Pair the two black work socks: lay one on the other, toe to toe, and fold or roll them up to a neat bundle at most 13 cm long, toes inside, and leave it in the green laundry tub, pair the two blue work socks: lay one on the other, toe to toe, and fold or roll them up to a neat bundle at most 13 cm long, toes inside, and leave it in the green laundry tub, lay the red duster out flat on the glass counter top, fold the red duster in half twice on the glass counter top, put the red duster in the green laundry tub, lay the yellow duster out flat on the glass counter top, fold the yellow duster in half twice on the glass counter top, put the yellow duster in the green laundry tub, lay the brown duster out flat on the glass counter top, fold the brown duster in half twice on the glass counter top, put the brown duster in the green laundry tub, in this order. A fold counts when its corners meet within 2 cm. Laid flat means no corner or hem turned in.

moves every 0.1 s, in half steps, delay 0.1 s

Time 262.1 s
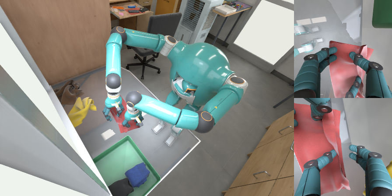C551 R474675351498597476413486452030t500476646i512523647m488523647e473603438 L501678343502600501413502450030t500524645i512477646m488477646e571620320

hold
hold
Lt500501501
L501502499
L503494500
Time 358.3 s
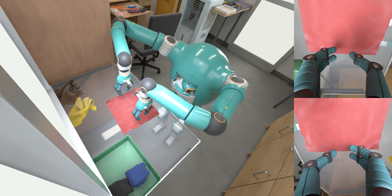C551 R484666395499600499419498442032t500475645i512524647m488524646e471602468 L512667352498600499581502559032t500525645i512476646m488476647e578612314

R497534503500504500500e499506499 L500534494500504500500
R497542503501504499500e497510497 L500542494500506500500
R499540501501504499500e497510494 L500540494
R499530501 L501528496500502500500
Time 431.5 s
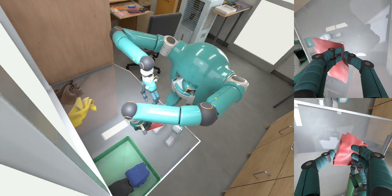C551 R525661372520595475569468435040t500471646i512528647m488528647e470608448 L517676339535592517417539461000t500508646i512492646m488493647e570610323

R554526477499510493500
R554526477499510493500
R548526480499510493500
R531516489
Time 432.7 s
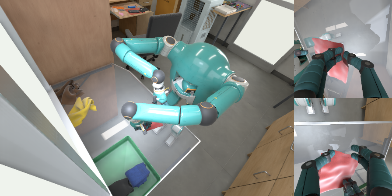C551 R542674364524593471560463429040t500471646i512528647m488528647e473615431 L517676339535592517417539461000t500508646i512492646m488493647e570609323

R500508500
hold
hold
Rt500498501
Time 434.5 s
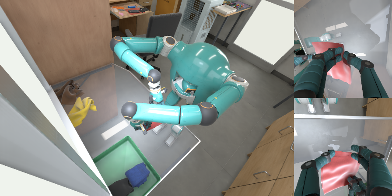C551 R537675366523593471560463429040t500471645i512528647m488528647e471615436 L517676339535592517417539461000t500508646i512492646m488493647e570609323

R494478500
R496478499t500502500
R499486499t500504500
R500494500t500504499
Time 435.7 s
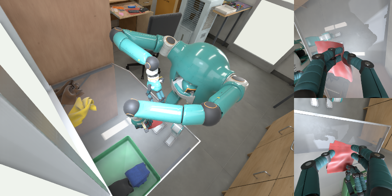C551 R530659375521591465572461443040t500471645i512528647m488528647e470606453 L519671341531594516415535460000t500508646i512492646m488493647e575603319

R490448521489480514500 L523450508496494513500
R497442511489482517500 L525444506496490516500
R503438503489482520500 L528440503496488516500
R506438500489482523500 L530440501496488516500
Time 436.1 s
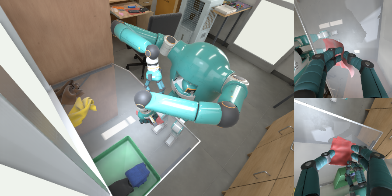C551 R529649379517590461582465455040t500471645i512528647m488528647e471602458 L523661342521597514414525455000t500508646i512492646m488493647e583596315

R507438499489482523500e513462493 L528440503496488516500
R507438496489482520500e514462494 L527442501496488516500
R507444493489482520500 L524448496497490511500
R508452489487484521500 L521452493497492508500e541468496
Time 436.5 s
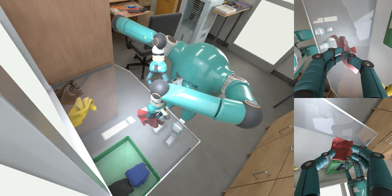C551 R530635379509589455592476470040t500471645i512528647m488528647e473594457 L529649342508599512416513447000t500508646i512492646m488493647e595588311

R510468482493486521500 L520458491499492507500
R511482475497488523500 L520460489499492507500
R511492466499488521500 L520460486499492507500
R513498462499488521500 L518458487497492508500
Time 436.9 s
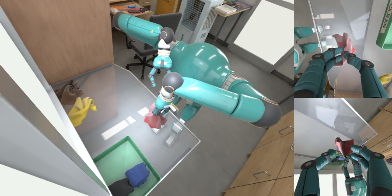C551 R532628375500587450598490481040t500471645i512528647m488528647e475589451 L533639341501599511419507441000t500508646i512492646m488493647e603582310

R513502462499488521500 L517460489497490508500
R511502463497488523500 L516464490497492506500
R514502463497488523500 L510476493499496504500
R511502466499490521500
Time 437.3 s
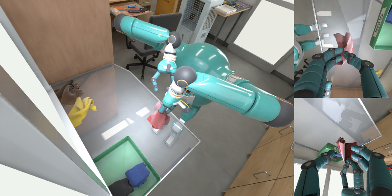C551 R535627366489585448599508492040t500471645i512528647m488528647e480585436 L537630338494599508423501436000t500508646i512492646m488493647e611579309

R507502479499494513500
R501502493
hold
R500500500500500500500
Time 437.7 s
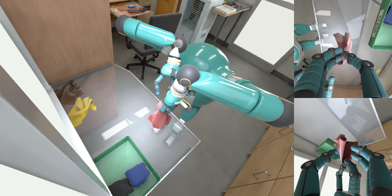C551 R536628362484584448599515495040t500471645i512528647m488528647e482584432 L537629338493599508423500436000t500508646i512492646m488493647e611579309

hold
hold
hold
hold
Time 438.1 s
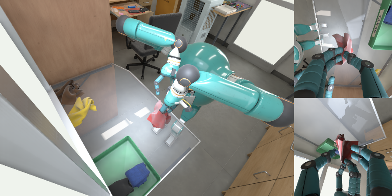C551 R536628362484584448599515495040t500471645i512528647m488528647e482584432 L537629338493599508423500436000t500508646i512492646m488493647e611579309

hold
hold
hold
hold
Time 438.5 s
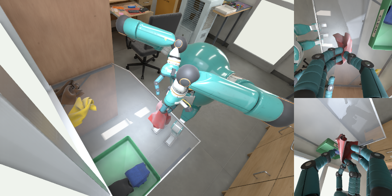C551 R536628362484584448599515495040t500471645i512528647m488528647e482584432 L537629338493599508423500436000t500508646i512492646m488493647e611579309

hold
hold
hold
hold
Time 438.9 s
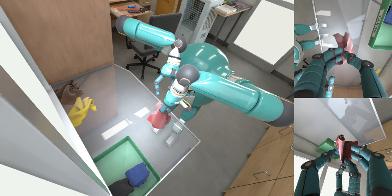C551 R536628362484584448599515495040t500471645i512528647m488528647e482584432 L537629338493599508423500436000t500508646i512492646m488493647e611579309

hold
hold
hold
hold
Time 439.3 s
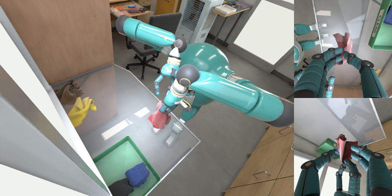C551 R536628362484584448599515495040t500471645i512528647m488528647e482584432 L537629338493599508423500436000t500508646i512492646m488493647e611579309

hold
hold
hold
hold
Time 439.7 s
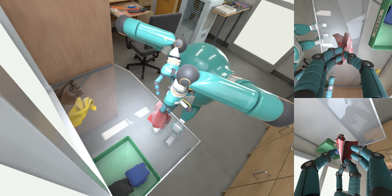C551 R536628362484584448599515495040t500471645i512528647m488528647e482584432 L537629338493599508423500436000t500508646i512492646m488493647e611579309

hold
hold
hold
R499510493
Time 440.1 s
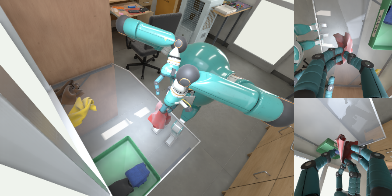C551 R536628362484584448599515495040t500471645i512528647m488528647e482584432 L537629338493599508423500436000t500508646i512492646m488493647e611579309

R496522487
R494530480
R493536476
R493540473
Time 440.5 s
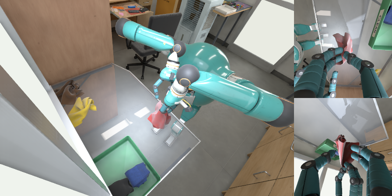C551 R535634358484584448599515495040t500471645i512528647m488528647e482588429 L537629338493599508423500436000t500508646i512492646m488493647e611579309

R491542472e499518484
R490542473e497520486
R491538475
R494532477
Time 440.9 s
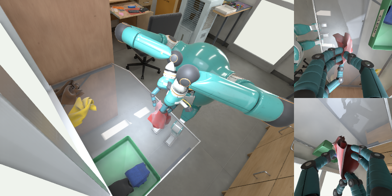C551 R533642353484584448599515495040t500471645i512528647m488528647e481591426 L537629338493599508423500436000t500508646i512492646m488493647e611579309

R496526484
R497514492
hold
hold
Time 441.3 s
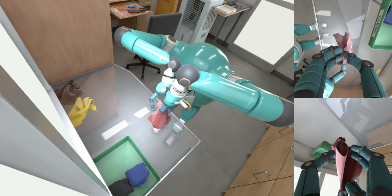C551 R532646349484584448599516495040t500471645i512528647m488528647e481595424 L537629338494599508423500436000t500508646i512492646m488493647e611579309

hold
R499502496497500500500 L497500497494500500500
R496504490494500500500 L494500494487500499500
R491504486492500497500 L490500493480500497500
R489504483489500497500 L487500490475498494500
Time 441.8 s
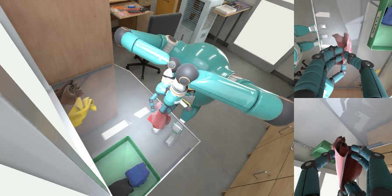C551 R532646348484583446599515495040t500471645i512528647m488528647e481596424 L536629337494600504423498436000t500508646i512492646m488493647e610578310

R487506479486500497500 L484500487472498494500
R486508477486500497500 L484500487470500493500
R487506476486498497500 L484500487470500493500
R489504477486500497500 L486500489472500494500
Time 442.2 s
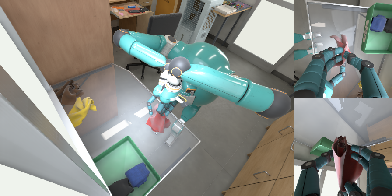C551 R529648344486578439599513494040t500471645i512528647m488528647e479600425 L534629334498599484423489437000t500508646i512492646m488493647e604574314

R491504483489500497500 L490500490476500496500
R493504487492500497500 L491502492483500497500e485486521
L496500496490502499500e493490513
R500500497497500500500
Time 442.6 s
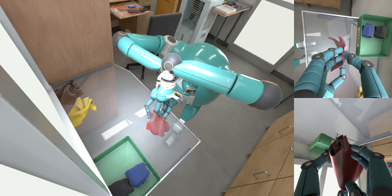C551 R527648340488573433599510493040t500471645i512528647m488528647e477603427 L531629331502595468423481439000t500508646i512492646m488493647e598572320

hold
hold
hold
hold
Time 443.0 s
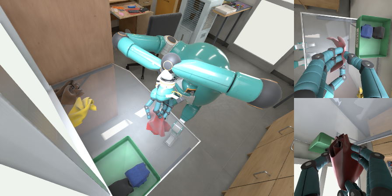C551 R527648339488572432599510493040t500471645i512528647m488528647e477604427 L531629331502594466422480440000t500508646i512492646m488493647e598571320

hold
hold
hold
hold
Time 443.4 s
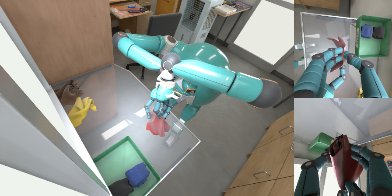C551 R527648339488572432599510493040t500471645i512528647m488528647e477604427 L531629331502594466422480440000t500508646i512492646m488493647e598571320

hold
hold
hold
hold
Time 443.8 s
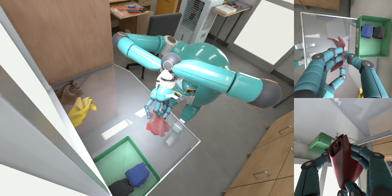C551 R527648339488572432599510493040t500471645i512528647m488528647e477604427 L531629331502594466422480440000t500508646i512492646m488493647e598571320

hold
hold
R496492507t500501500i500498500m500498500
R493486513t500505500i500495500m500494500
R492482517i500495500
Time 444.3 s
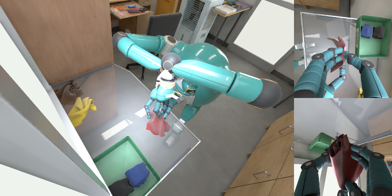C551 R527648340488572432599510493039t500471645i512527647m488528647e477603427 L531629331502594466422480440000t500508646i512492646m488493647e598571320

R493484518t500504500i500496500
R494484517t500504499i500496499m500496499
R494484514t500501500i500499500m500499500
R494490509
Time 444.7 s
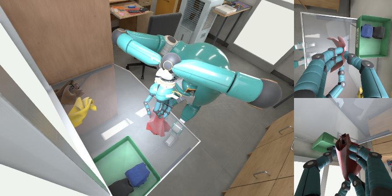C551 R525644344488572432599510493028t500477645i512522647m488522647e476601432 L531629331502594466422480440000t500508646i512492646m488493647e598571320

R497496503
R500500500
hold
Rt500503500i500496500m500495500
Rt500504500i500495500
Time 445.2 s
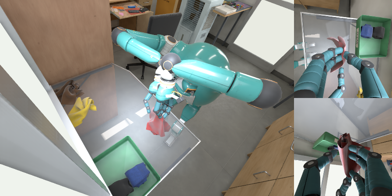C551 R525643345488572432599510493028t500477645i512522647m488522647e475601433 L531629331502594466422480440000t500508646i512492646m488493647e598571320

Rt500504500i500495500m500494500
Rt500504500i500495500m500494500
Rt500504500i500495500m500494500
Rt500504501i500495500m500494500
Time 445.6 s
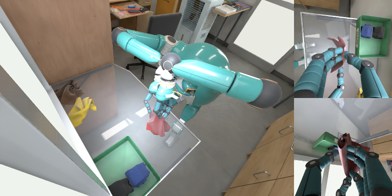C551 R525643345488572432599510493016t500482645i512516647m488515647e475601433 L531629331502594466422480440000t500508646i512492646m488493647e598571320

Rt500504501i500495500m500494500
Rt500505500i500495500m500494500
Rt500506500i500494500m500494500
Rt500506500i500494500m500494500
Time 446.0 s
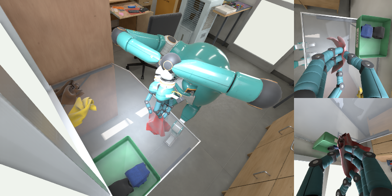C551 R525643345488572432599510493006t500487646i512511647m488509647e475601433 L531629331502594466422480440000t500508646i512492646m488493647e598571320

Rt500506500i500494500m500494500
Rt500507499i500493499m500494499
Rt500504498i500495498m500496498
Rt500513494i500490496m500489495
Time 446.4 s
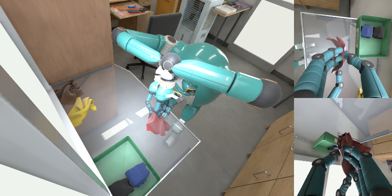C551 R525643345488572432599510493000t500489647i512507648m488506649e475601433 L531629331502594466422480440000t500508646i512492646m488493647e598571320

Rt500522489i500484492m500482491
Rt500528484i500479489m500477488
Rt500527485
hold
hold
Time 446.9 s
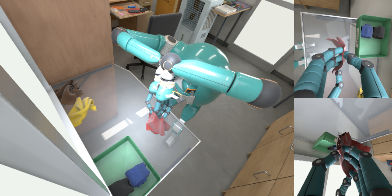C551 R525643345488572432599510493000t500491646i512505647m488505648e475601433 L531629331502594466422480440000t500508646i512492646m488493647e598571320

hold
hold
hold
hold
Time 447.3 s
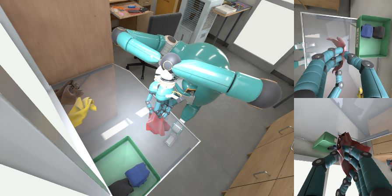C551 R525643345488572432599510493000t500491646i512505647m488505648e475601433 L531629331502594466422480440000t500508646i512492646m488493647e598571320

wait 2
L501498499i500516492m500520490
R499500501 L500496497t500484491i500509495m500512494
R497496503 L503494494t500502497i500496499m500496498
R496492507 L506492494501498501500t500514499i500487500m500486499
R494490509 L511488489511500506500t500517500i500485501m500485499
R496488507 L513486484523502508500
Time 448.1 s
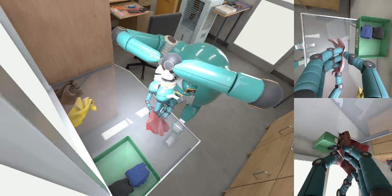C551 R524642346488572432599510493000t500491646i512505647m488504648e475600434 L532628330502594466423480440007t500512644i512488645m488488646e599571319

R494486506 L515486479528502511500t500505501i500495501m500495501
R494484506501502499500 L517488477528500511500
R496478507501508487500e503482514 L518486476527500513500
R494472509503514477500e500484520 L518486476527500513500
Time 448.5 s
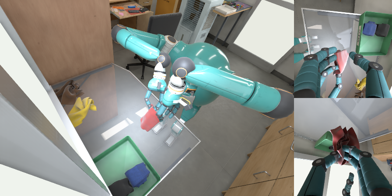C551 R523639347488572432599509492000t500491646i512505647m488504648e475599436 L535625327494599484423486438031t500524646i512477647m488477647e609574312

R493468507504518473500 L520486477528502511500
R493466507504520470500 L517486477528502511500
R493464507504520470500 L517488477527500510500
R494464509504520470500 L517490480528500511500
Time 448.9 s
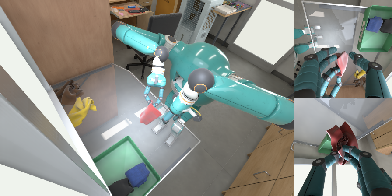C551 R522633349494576435598491480000t500491646i512505647m488504648e474596440 L539622322485599505424491436030t500524646i512477647m488477647e620579307

R496466507504520470500 L516492484527502515500
R494464506503520472500 L514496486526502520500
R493464507504518473500 L514500489526500520500
R494466509506518472500 L514500491526500520500
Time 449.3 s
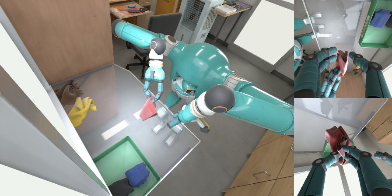C551 R521625351501578437589471465000t500492646i512505647m488504648e474595444 L542621319474594524424496435030t500524646i512477647m488477647e629585303

R493468507504520470500 L513502493526500520500
R494470506504520470500 L513502493526502520500
R496474504506522475500 L513502493526502520500
R497476503507524476500 L513502493527500521500
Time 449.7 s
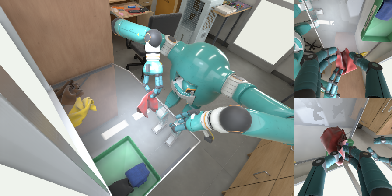C551 R520618352510579439575454452000t500492646i512505647m488504648e474594446 L544621318461583541424496435030t500524646i512477647m488477647e639591301

R499478501508524477500 L513504493527500521500
R499480501508526477500e506484500 L511502491524502518500e533516501
R497480500507526479500e506484503 L506500494514502511500
R497480500507526479500 L501500499
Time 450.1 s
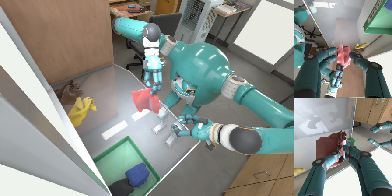C551 R519613353513580442556446437000t500492646i512505647m488504648e475591446 L547621316450567555424497435030t500524646i512477647m488477647e648596300

R499480501507526476500
R499480501507524476500
R499480501508524477500
R499480501508526477500
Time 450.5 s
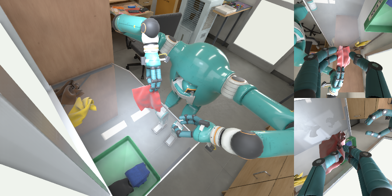C551 R519609353516581443533442426000t500492646i512505647m488504648e476589446 L547621316449564557424497435030t500524646i512477647m488477647e648597300

R499480501508526477500
R497480500507526476500
R499482499506524477500
R500484500507526479500
